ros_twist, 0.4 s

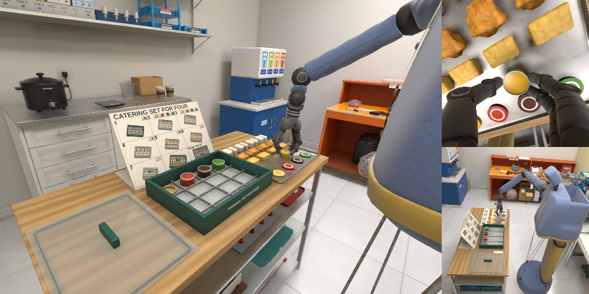R 635 -576 41, 4 8 -100, -46 -88 -9, 47, tips 0 -36 177, 15 33 178, -15 33 178. Base. Camera 132 407 471, 65 -66 -37, -71 -71 3

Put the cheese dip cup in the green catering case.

twist: {linear: {x: 0.000, y: 0.000, z: 0.000}, angular: {x: 0.00, y: 0.00, z: 0.00}}
gripper: {position: 0.030}
thumb: {thumb_x: 0.000, thumb_y: 0.020, thumb_z: -0.005}
index: {index_x: 0.000, index_y: -0.012, index_z: -0.002}
middle: {middle_x: 0.000, middle_y: -0.008, middle_z: -0.002}
cmd_vel: {linear: {x: 0.000, y: 0.000}, angular: {z: 0.000}}
